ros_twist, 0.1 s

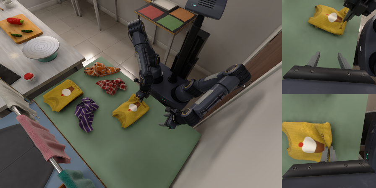R 366 -48 860, 16 0 -99, -99 0 -16, 4. L 414 174 940, 8 -46 -88, -98 -17 1, 60. Base. Camera 770 219 1747, -43 -29 -86, -65 75 7

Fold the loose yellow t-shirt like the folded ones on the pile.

right_twist: {linear: {x: -0.092, y: 0.002, z: -0.052}, angular: {x: 0.01, y: -0.19, z: 0.00}}
right_gripper: {position: 0.003}
left_twist: {linear: {x: 0.000, y: 0.000, z: 0.000}, angular: {x: 0.00, y: 0.00, z: 0.00}}
left_gripper: {position: 0.060}
cmd_vel: {linear: {x: 0.000, y: 0.000}, angular: {z: 0.00}}
